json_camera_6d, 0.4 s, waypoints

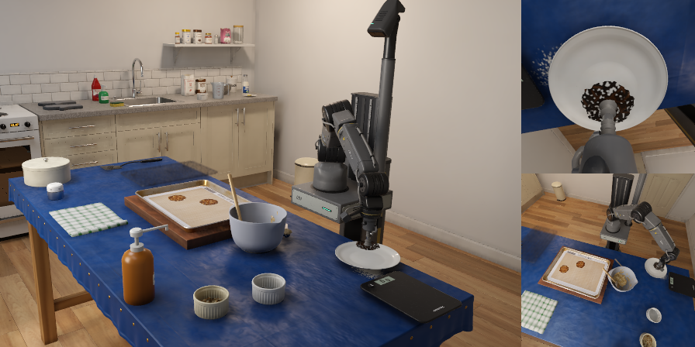R 332 222 1538, -2 96 28, -61 -24 76, 0. Base. Camera 1538, 2 -96 -28
{"arm": {"position": [0.332, 0.222, 1.538], "rotation": [-0.795, 0.153, -0.588, -0.607, -0.237, 0.759], "gripper": 0.000}, "base": [0.000, 0.000, 0.000]}

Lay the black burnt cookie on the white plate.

{"arm": {"position": [0.331, 0.259, 1.549], "rotation": [-0.795, 0.152, -0.587, -0.606, -0.236, 0.759], "gripper": 0.000}, "base": [0.000, 0.000, 0.000]}
